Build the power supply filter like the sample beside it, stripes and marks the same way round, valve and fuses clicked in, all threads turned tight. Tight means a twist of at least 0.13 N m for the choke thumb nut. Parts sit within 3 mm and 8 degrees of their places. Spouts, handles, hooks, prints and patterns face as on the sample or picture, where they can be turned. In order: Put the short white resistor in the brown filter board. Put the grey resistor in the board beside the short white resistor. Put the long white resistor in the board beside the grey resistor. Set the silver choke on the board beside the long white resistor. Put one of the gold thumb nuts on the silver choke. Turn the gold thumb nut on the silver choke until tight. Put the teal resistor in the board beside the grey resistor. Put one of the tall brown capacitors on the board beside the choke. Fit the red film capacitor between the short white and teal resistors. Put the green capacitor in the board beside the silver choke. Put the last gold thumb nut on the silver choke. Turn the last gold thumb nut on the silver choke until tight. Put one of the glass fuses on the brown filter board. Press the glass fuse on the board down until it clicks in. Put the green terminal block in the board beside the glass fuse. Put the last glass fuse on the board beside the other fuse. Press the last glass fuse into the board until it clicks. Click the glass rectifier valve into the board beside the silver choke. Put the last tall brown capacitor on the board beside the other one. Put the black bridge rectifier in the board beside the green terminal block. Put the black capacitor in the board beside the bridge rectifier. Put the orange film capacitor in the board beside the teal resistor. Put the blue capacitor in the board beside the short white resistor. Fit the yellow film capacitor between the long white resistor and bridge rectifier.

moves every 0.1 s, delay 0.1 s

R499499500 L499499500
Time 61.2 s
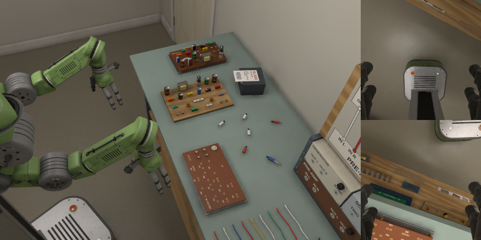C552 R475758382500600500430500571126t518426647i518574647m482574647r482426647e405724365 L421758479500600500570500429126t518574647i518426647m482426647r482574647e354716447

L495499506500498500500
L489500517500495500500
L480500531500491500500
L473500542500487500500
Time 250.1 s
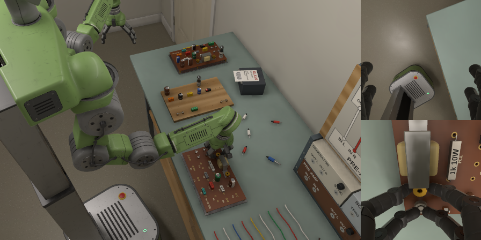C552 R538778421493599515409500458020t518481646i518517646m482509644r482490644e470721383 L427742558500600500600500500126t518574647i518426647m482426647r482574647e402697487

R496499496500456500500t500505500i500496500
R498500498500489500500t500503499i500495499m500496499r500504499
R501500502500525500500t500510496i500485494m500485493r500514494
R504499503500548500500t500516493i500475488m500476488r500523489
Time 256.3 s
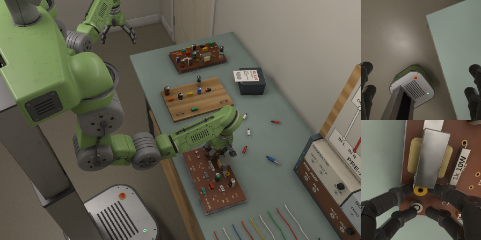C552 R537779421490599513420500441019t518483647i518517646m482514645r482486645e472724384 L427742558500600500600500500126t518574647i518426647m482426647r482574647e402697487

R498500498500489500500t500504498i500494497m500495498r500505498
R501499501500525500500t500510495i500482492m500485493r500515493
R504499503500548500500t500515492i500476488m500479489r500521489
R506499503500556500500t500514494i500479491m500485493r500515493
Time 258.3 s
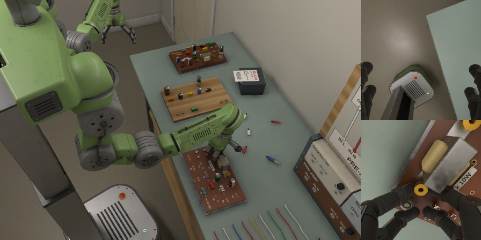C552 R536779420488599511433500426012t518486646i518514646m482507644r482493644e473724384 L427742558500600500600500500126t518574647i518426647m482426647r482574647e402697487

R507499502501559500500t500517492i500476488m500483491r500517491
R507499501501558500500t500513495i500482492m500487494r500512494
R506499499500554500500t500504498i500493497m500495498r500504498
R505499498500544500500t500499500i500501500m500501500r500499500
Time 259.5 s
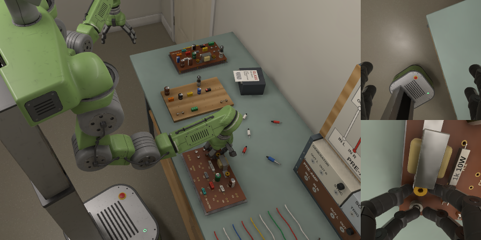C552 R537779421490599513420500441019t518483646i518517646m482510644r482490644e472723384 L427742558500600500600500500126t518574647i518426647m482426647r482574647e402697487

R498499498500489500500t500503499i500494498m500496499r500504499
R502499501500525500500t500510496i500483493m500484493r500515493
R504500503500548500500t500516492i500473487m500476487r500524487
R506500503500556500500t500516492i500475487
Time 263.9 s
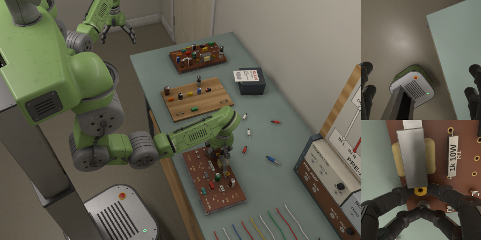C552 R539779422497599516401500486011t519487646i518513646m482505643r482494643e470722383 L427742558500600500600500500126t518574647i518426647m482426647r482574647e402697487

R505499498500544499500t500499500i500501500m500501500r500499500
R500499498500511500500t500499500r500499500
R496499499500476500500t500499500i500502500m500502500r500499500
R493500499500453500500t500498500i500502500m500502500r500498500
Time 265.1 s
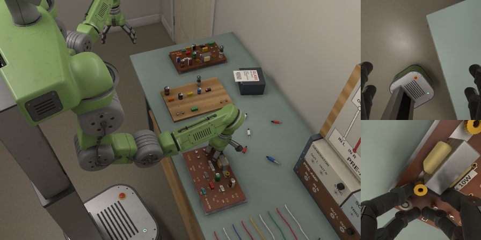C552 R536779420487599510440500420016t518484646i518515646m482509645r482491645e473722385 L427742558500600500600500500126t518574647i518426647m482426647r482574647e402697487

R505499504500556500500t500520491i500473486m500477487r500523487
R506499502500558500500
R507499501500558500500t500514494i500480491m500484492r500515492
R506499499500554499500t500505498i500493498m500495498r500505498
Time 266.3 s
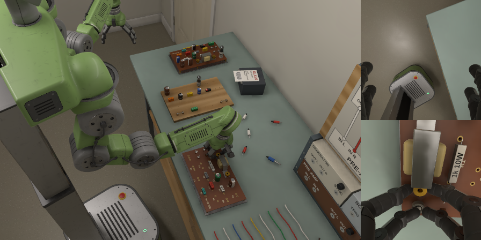C552 R538779421492599514414500449018t518482646i518516646m482509644r482491644e470721383 L427742558500600500600500500126t518574647i518426647m482426647r482574647e402697487

R495500495500456501500t500504500m500503502
R498500498500489501500t500502499i500497499m500499499r500501500
R502499502500525500500t500508497i500487495m500487495r500512495
R504499503500548500500t500515493i500477488m500478489r500522489
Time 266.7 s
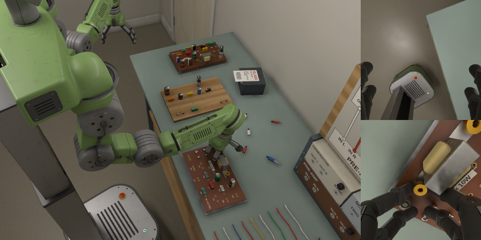C552 R536779420487599510439500420015t518484646i518515647m482511646r482488646e473722385 L427742558500600500600500500126t518574647i518426647m482426647r482574647e402697487

R505499503500556500500t500518491i500473485m500476487r500524487
R506499502500558499500t500516492i500476487m500482490r500518490
R507499501500557499500t500513495i500481492m500486493r500514493
R506499499500554500500t500504499i500494498m500495498r500505498
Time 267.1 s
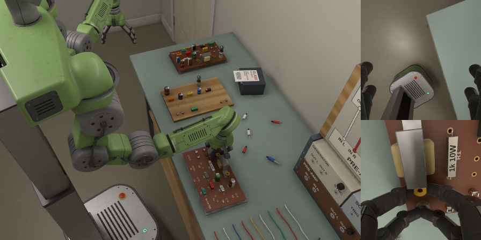C552 R539779422498599516401500486011t518486646i518513646m482505644r482494644e469721383 L427742558500600500600500500126t518574647i518426647m482426647r482574647e402697487

R505498498500544500500t500499500i500501500m500501500r500499500
R501499498500511500500t500499500i500501500m500501500r500499500
R496499499500475500500t500499500i500502500m500502500r500498500
R493500499500452500500t500498500i500502500m500502500r500498500
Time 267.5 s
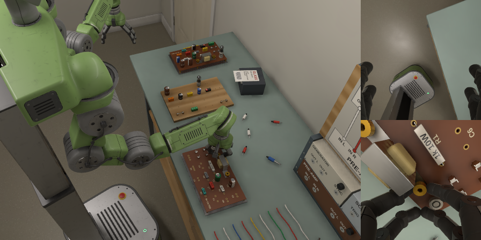C552 R541779422504599516403500524016t518483646i518515646m482507644r482492644e466720382 L427742558500600500600500500126t518574647i518426647m482426647r482574647e402697487

R492500499500444500500t500497500i500502500m500502500r500498500
R493500498500442500500m500504500r500496500
R493499496500442500500t500503500i500498500m500505502r500497502
R494499495500446500500t500505500i500496500
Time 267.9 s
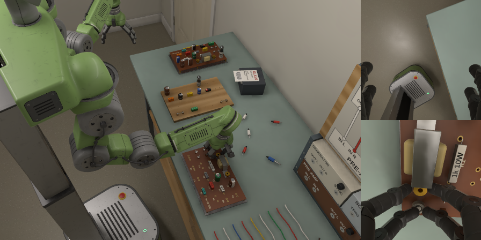C552 R537779421492599514414500448020t518481646i518517646m482510644r482489644e470721383 L427742558500600500600500500126t518574647i518426647m482426647r482574647e402697487

R495499495500456500500t500505500m500502502r500499502
R498499498500489500500t500503499i500496498m500497499r500503499
R501500501500525500500t500510496i500484493m500485494r500514494
R504500503501548500500t500516492i500476488m500477488r500522488
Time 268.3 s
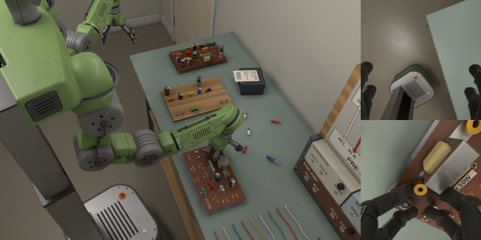C552 R536779420487599510440500420014t518485647i518515646m482511645r482489646e473721385 L427742558500600500600500500126t518574647i518426647m482426647r482574647e402697487

R506499503501556500500t500518491i500474487m500479488r500521488
R507499502500559500500i500476488m500483490r500518490
R507499500500558500500t500513494i500481491m500486493r500514493
R506499499500554500500t500504498i500493498m500495498r500505498
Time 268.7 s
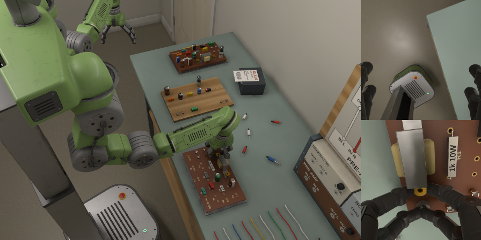C552 R539779422498599516401500486011t518486646i518513645m482505643r482494643e469721383 L427742558500600500600500500126t518574647i518426647m482426647r482574647e402697487

R505499498500544500500t500499500i500501500m500501500r500499500
R501499499500511500500t500499500m500501500r500499500
R496499499500475500500t500499500i500502500m500502500r500498500
R493500499500452500500t500498500i500502500m500502500r500498500
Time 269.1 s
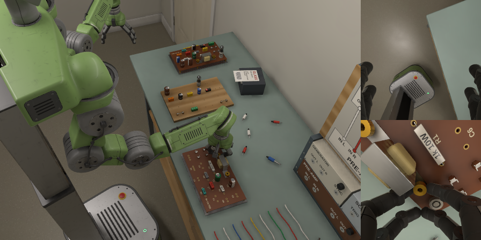C552 R541779422504599516403500524015t518484646i518515646m482507644r482492644e466720382 L427742558500600500600500500126t518574647i518426647m482426647r482574647e402697487

R492500499500444500500i500502500
R493499498500442500500t500498500
R493499496500442500500t501502500i500499500m500504503r500496503
R494500495500446500500t501504501i500497501m500504503
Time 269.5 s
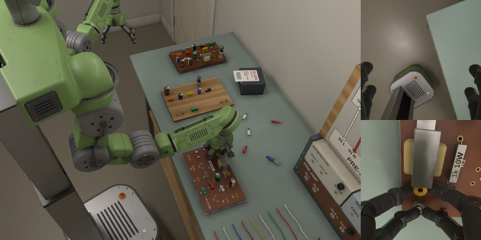C552 R537779421492599514414500449019t518482646i518517646m482509644r482491644e470721383 L427742558500600500600500500126t518574647i518426647m482426647r482574647e402697487

R495499495500456500500
R498499498500489500500t500501500i500499500
R502499501500525500500t500507497i500489495m500489496r500511496
R504500503500548500500t500514493i500479490m500480490r500520490
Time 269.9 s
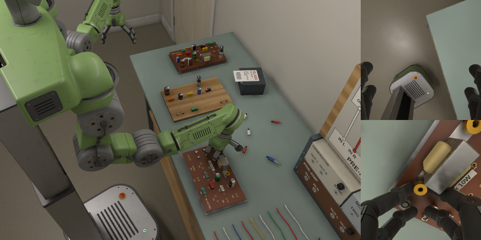C552 R536779420487599510440500420016t518484647i518516647m482512646r482488646e473721385 L427742558500600500600500500126t518574647i518426647m482426647r482574647e402697487

R505499503501556500500t500515493i500479490m500481490r500520490
R506499502501558500500i500480491m500485493r500515493
R507499500500558500500t500511496i500485494m500489495r500511495
R506499499500554500500t500504499i500495499m500496499r500504499
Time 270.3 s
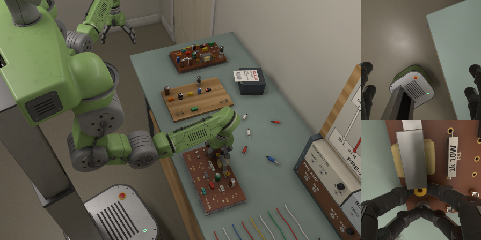C552 R539779422498599517401500486011t518486646i518513646m482505644r482494644e469720383 L427742558500600500600500500126t518574647i518426647m482426647r482574647e402697487

R505499498500543500500t500499500i500501500m500501500r500499500
R500499499500505500500t500499500i500501500r500499500
R495499500500466500500t500498499i500502499m500502499r500498499
R492500499500443500500t500498499i500502499m500502499r500498499
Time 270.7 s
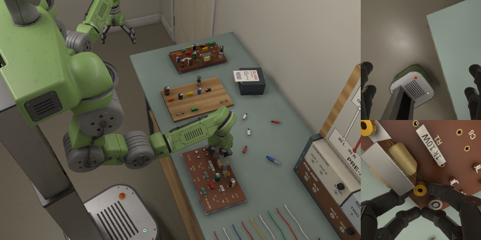C552 R540779422503599516402500519016t518483647i518515646m482507644r482492644e467720382 L427742558500600500600500500126t518574647i518426647m482426647r482574647e402697487

R492500498500438500500t500498500i500503500m500503500r500497500
R493499497500438500500i500502500m500502500r500498500
R493499496500443500500i500501501m500507502r500494502
R495500496500462500500i500501501m500508502r500493502
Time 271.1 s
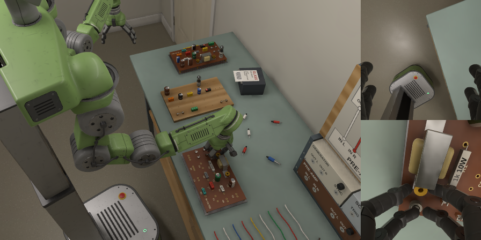C552 R537779421490599513422500438021t518481646i518518646m482510644r482490644e471720384 L427742558500600500600500500126t518574647i518426647m482426647r482574647e402697487

Rm500507502r500493502
Rm500504501
R499499499m500503501r500497501
hold
Rt500503500i500497500m500499501r500502501
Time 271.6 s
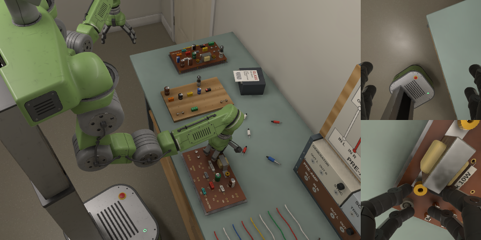C552 R536779420487599510437500422022t518481647i518519647m482517646r482482646e473721384 L427742558500600500600500500126t518574647i518426647m482426647r482574647e402697487

Rt500505500i500495500m500496501r500505500
R500500499t500505500i500495500
R501500500500508500500t500502500i500496499m500497499r500504499
R501500501500518500500t500509496i500486494m500487494r500513494
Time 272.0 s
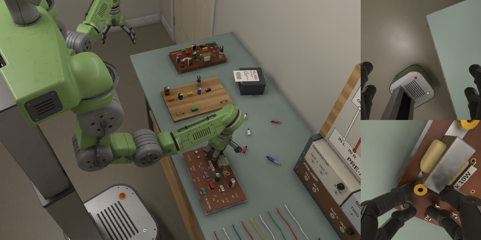C552 R536779420487599510437500422015t518485647i518516647m482514647r482486647e473721385 L427742558500600500600500500126t518574647i518426647m482426647r482574647e402697487

R503500502500535500500t500516492i500476488m500478489r500522489
R505500502501549500500t501517492i500474487m500479489r500521489
R507499501500557500500t501519491i500473486m500482490r500518490
R506499500500557500500t500514494i500479491m500486493r500514493
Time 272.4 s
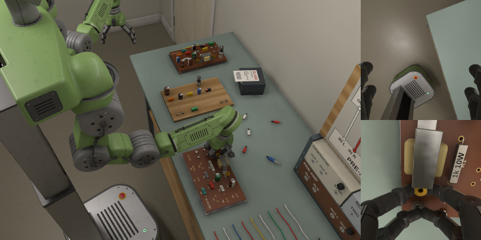C552 R538779421494599516406500466011t518486646i518513646m482506643r482495642e471720383 L427742558500600500600500500126t518574647i518426647m482426647r482574647e402697487

R506499499500554499500t500505498i500493497m500495498r500505498
R505499498500544499500t500499500i500501500m500501500r500499500
R501499499500511500500t500499500i500502500m500501500r500499500
R496499500500476500500t500498500i500502500m500502500r500498500
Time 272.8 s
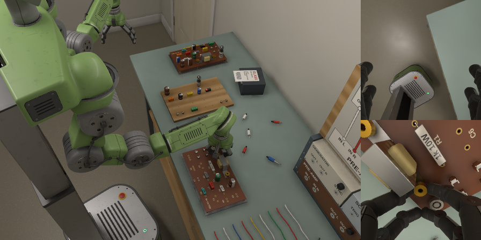C552 R541779422506599516405500532014t518485646i518515646m482507643r482493643e466720382 L427742558500600500600500500126t518574647i518426647m482426647r482574647e402697487

R493499499500452500500t500498500i500502500m500502500r500498500
R493499499500444500500i500502500r500498500
R493500497500442500500i500501500
R493500496500443500500t500502500i500498500m500504503r500496503
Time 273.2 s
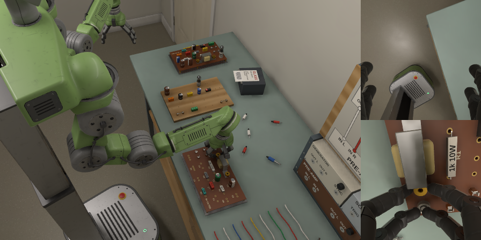C552 R538779421495599515405500468019t518482646i518517646m482509643r482491643e469720383 L427742558500600500600500500126t518574647i518426647m482426647r482574647e402697487

R493500495500446501500t500504500i500496500
R495499496500455501500t500504501r500497503
R498499498500489500500t500503499i500496499m500497499r500502499
R502499501500525500500t500510495i500485493m500486493r500514493
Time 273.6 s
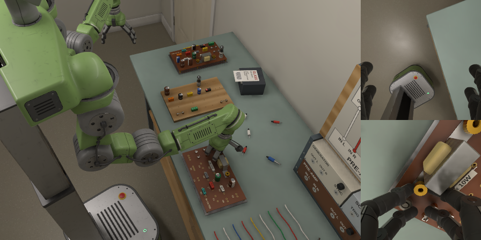C552 R536779420486599509447500415015t518485647i518516647m482513646r482487646e473720385 L427742558500600500600500500126t518574647i518426647m482426647r482574647e402697487

R504499503500548500500t500516492i500475488m500477488r500523488
R505499503500556500500t501514493i500479490m500484492r500516492
R507499502500558499500t501517491i500476487m500482490r500518490
R507499500500558499500t500514494i500481491m500486493r500514493
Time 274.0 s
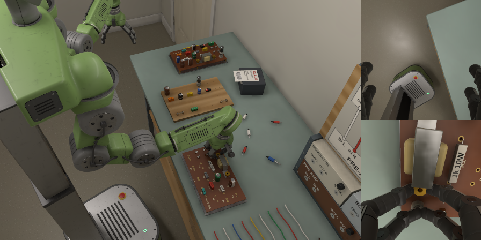C552 R538779421494599515406500466011t518486646i518513645m482505643r482495643e471720383 L427742558500600500600500500126t518574647i518426647m482426647r482574647e402697487

R506499499500555499500t500504499i500493498m500495498r500505498
R505499498500545500500t499499500i500501500m500501500r500499500
R501499498500511500500t500499500m500501500r500499500
R496499499500475500500t500499500i500502500m500502500r500498500
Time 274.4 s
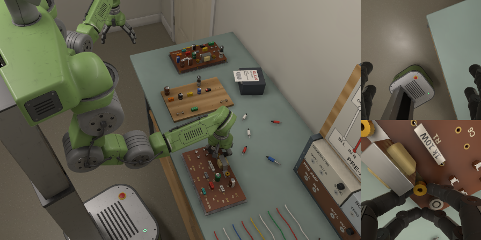C552 R541779422505599515405500533015t518484646i518515646m482507643r482493643e466719382 L427742558500600500600500500126t518574647i518426647m482426647r482574647e402697487

R493499499500452500500t500498500i500502500m500502500r500498500
R493499499500444500500
R492500497500442500500i500501500m500504501r500496501
R493500496500442500500t501503500i500499501m500504503r500496503
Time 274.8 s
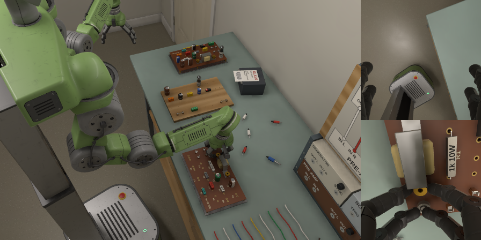C552 R538779421495599515405500467019t518482646i518517646m482509643r482491643e469720383 L427742558500600500600500500126t518574647i518426647m482426647r482574647e402697487

R494500495500446501500t501505500i500497501
R496499496500456501500i500496500
R498499498500489500500t500503499i500496498m500497499r500503499
R501500502500525500500t500509495i500485493m500487494r500513494
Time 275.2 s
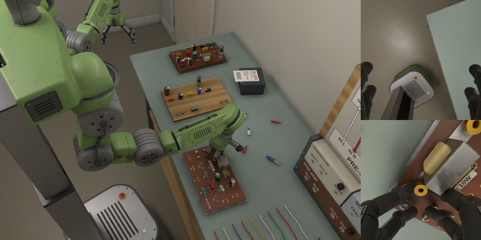C552 R536779420486599509447500415015t519485647i518516647m482513646r482487646e473720385 L427742558500600500600500500126t518574647i518426647m482426647r482574647e402697487

R504500503500548500500t500516492i500476488m500478489r500522489
R505499503501556500500t500515493i500479490m500483491r500517491
R506498502500558499500t500517492i500475488m500482490r500518490
R507498500500558499500t500514494i500481491m500486493r500514493
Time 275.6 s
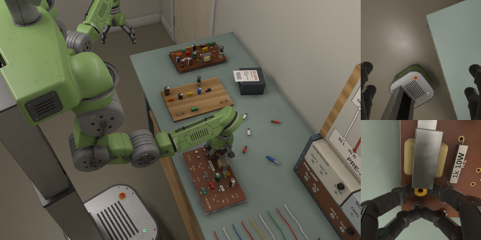C552 R538779421494599516406500466011t519486646i518513645m482505643r482495643e471720383 L427742558500600500600500500126t518574647i518426647m482426647r482574647e402697487

R506499499500554500500t500505498i500494498m500495498r500505498
R505499498500544500500t500499500i500501500m500501500r500499500
R501499499500511500500t500499500i500502500m500501500r500499500
R496499500500475500500t500499500i500502500m500502500r500498500
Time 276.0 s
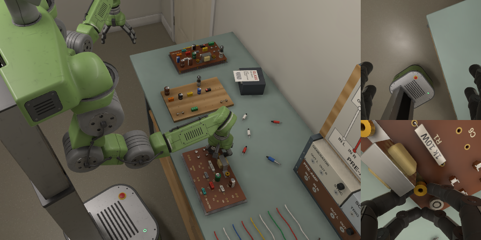C552 R541779422505599516405500532014t518485646i518515646m482507643r482493643e467719382 L427742558500600500600500500126t518574647i518426647m482426647r482574647e402697487

R493499499500452500500t500498500i500502500m500502500r500498500
R492499499500444500500i500502500
R492500497500442500500t500499499
R493500496500442500500t500502500i500499501m500504503r500496503
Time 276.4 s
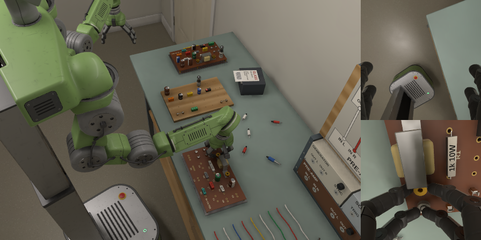C552 R538779421495599515405500468019t519483646i518517646m482509644r482491643e469719383 L427742558500600500600500500126t518574647i518426647m482426647r482574647e402697487

R494499495500446500500t500504501i500497501
R496499495500456500500t500503501i500496501
R498500498500489500500t500502499i500495498m500497499r500503499
R501500502500525500500t500509495i500485493m500486494r500514494
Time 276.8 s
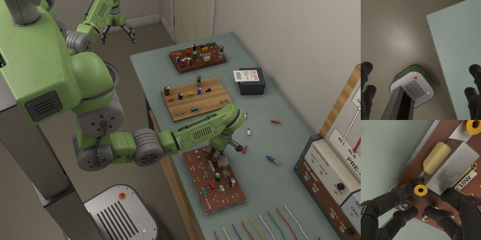C552 R536779420486599509447500415016t519485647i518516647m482512646r482488646e473720385 L427742558500600500600500500126t518574647i518426647m482426647r482574647e402697487

R504499503501548500500t500516492i500476488m500477488r500523488
R506499503501556500500t500515493i500478490m500482491r500518491
R506499502500558500500t500517492i500475487m500481489r500519489
R507498501500558500500t500513494i500481491m500485492r500515492
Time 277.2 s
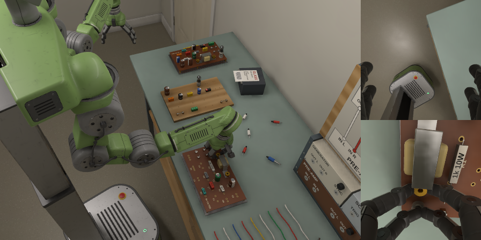C552 R538779421494599516406500466012t519486645i518514646m482505643r482495643e470720383 L427742558500600500600500500126t518574647i518426647m482426647r482574647e402697487

R507498499500554500500t500504499i500494498m500495498r500505498
R505498498500544500500t500499500i500501500m500501500r500499500
R500499499500511499500t500498500i500501500m500501500r500499500
R496499500500475499500t500498500i500501500m500502500r500498500
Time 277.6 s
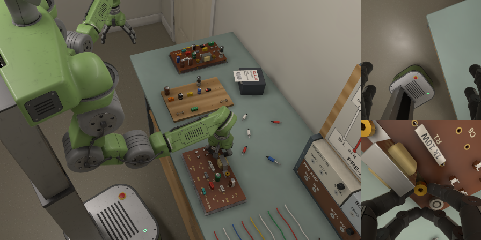C552 R541779422505599516405500532016t518484646i518516646m482507644r482493644e467719382 L427742558500600500600500500126t518574647i518426647m482426647r482574647e402697487

R493500499500452500500t500498500i500502500m500502500r500498500
R492500498500444501500
R493500497500442500500t500500499m500506501r500494501
R493499496500442500500t500502501i500498501m500504503r500496503
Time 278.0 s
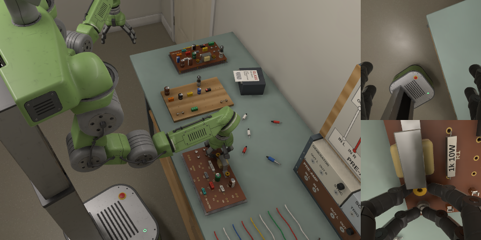C552 R538779421495599516405500467020t518482646i518517646m482509644r482491644e469719383 L427742558500600500600500500126t518574647i518426647m482426647r482574647e402697487

R494499495500446500500t500503500i500496500
R495499495500456500500t500504500i500496500
R498500498500490500500t500502499i500496499m500497499r500503499
R501500502500525500500t500509497i500486494m500486494r500514494
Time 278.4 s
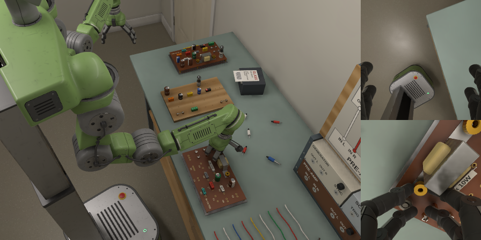C552 R536779420486599509447500415015t519485646i518516647m482512647r482487647e473720385 L427742558500600500600500500126t518574647i518426647m482426647r482574647e402697487

R504500503500548500500t500516493i500475488m500477488r500523488
R506499503500556500500t500518491i500473486m500478487r500522487
R507499502500558500500t500518492i500474488m500481490r500519490
R507499501500558500500t500513495i500481492m500486494r500514494
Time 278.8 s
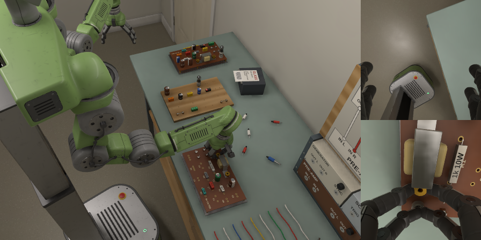C552 R538779421494599515406500466011t518486646i518513646m482505643r482495643e470719383 L427742558500600500600500500126t518574647i518426647m482426647r482574647e402697487

R506499499500554499500t500504498i500493497m500495498r500505498
R505499498500543499500t500499500i500500499m500501500r500499500
R500499499500505500500t500499500i500501500
R495499500500466500500t500498500i500501500m500502500r500498500
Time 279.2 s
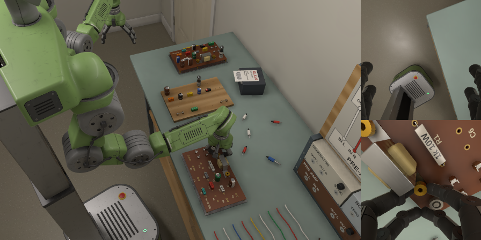C552 R541779422506599515405500531014t518485646i518515646m482507644r482493644e466719382 L427742558500600500600500500126t518574647i518426647m482426647r482574647e402697487

R492500499500443500500t500498500i500502500m500502500r500498500
R492500497500439500500t500497500i500503500m500502500r500498500
R493499496500438501500
R493499496500442501500t500499500m500506501r500494501
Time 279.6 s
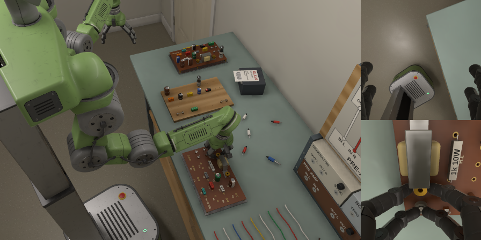C552 R538779421493599515410500457020t518481646i518517646m482509644r482491644e470719383 L427742558500600500600500500126t518574647i518426647m482426647r482574647e402697487

R495499497501463500500t500501500i500501500m500507501r500493501
R497500498501485500500t500501500m500507502r500493502
R499500498i500501500m500505501r500495501
Rt500499500
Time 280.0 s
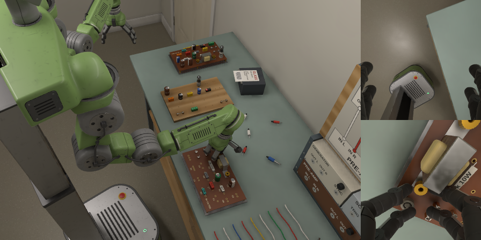C552 R536779420487599511438500422021t518482646i518518646m482516646r482484646e473720384 L427742558500600500600500500126t518574647i518426647m482426647r482574647e402697487

Rt500502500i500498500m500499500r500501500
R499500499500500500500t500504500i500496500m500497500r500503500
Rt500504500i500496500
R500500499500507500500t500504500i500496500m500497500r500503500
R501500500500518500500t500499500i500501500m500497501r500503501
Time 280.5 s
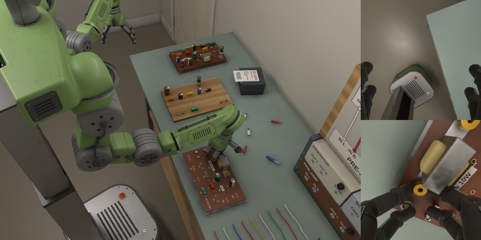C552 R536779420487599511438500422016t518484647i518516646m482515646r482485646e473720384 L427742558500600500600500500126t518574647i518426647m482426647r482574647e402697487

R503500501500535500500t500507497i500489496m500491497r500509497
R505500502500549500500t500515493i500479490m500482491r500518491
R506499502500557500500t500521490i500472485m500476486r500524486
R507499501500558500500t500515494i500480491m500486493r500514493
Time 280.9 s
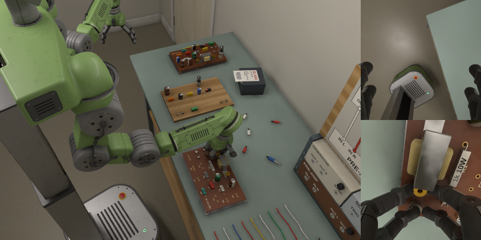C552 R538779421493599515410500456012t518486646i518513646m482506643r482494643e470719383 L427742558500600500600500500126t518574647i518426647m482426647r482574647e402697487

R506498499500554500500t500504499i500493498m500497500r500503500
R505498498500544500500t500498500i500501500m500503502r500497502
R501499499500511500500t500498500i500502500m500504501r500496501
R497499500500475500500t501498500i500502500m500504501r500496501
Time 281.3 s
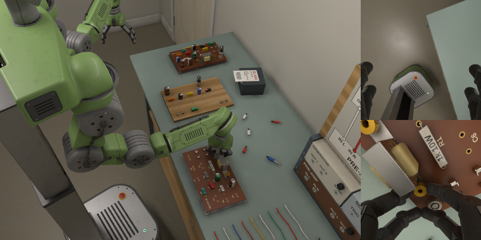C552 R541779421504599516404500529014t517485647i518514646m482507644r482493644e466718382 L427742558500600500600500500126t518574647i518426647m482426647r482574647e402697487

R494500499500452500500t501498500i500502500m500504501r500496501
R492500498500444500500t500498500i500502500m500503500r500497500
R492500497500442500500t500499500
R493499496500442500500t500503500i500498501m500501502r500499502
